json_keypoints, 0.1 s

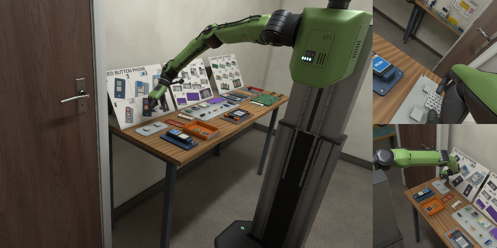R 212 -658 88, 0 1 -100, 100 10 0, 21, tips 17 21 107, 17 70 108, 6 45 63, -10 43 56. Base. Camera 1046 276 584, -69 -60 -40, -68 72 10
{"arm": {"points": [212.1, -659.6, 207.9, 191.1, -660.2, 88.0, 232.2, -656.1, 87.9], "thumb": [16.7, 21.1, 107.3], "index": [16.8, 70.0, 108.1], "middle": [6.3, 45.0, 63.0], "ring": [-9.9, 42.9, 55.7]}, "base": [0.0, 0.0, 0.000]}

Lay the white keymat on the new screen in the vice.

{"arm": {"points": [211.4, -657.3, 231.2, 198.4, -658.4, 111.2, 224.2, -656.0, 111.2], "thumb": [16.8, 29.2, 104.6], "index": [18.1, 60.8, 104.8], "middle": [6.3, 44.3, 62.8], "ring": [-9.9, 42.1, 56.4]}, "base": [-0.1, 0.0, 0.000]}
